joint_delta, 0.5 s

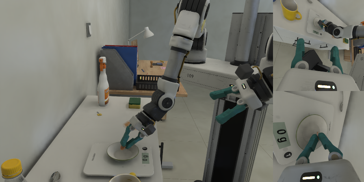R joints -31 59 -12 109 52 -26 -95, 514 -109 67, 62 -25 -74, 69 -28 67, 1. L joints 7 21 -13 129 -104 -60 -117, 421 143 260, 32 -73 -61, -70 -62 37, 72. Torso joints 742. Camera 919 363 464, -65 -69 -32, -73 68 3

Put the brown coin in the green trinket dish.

R501523498478509515493499 L500501500499500500500500
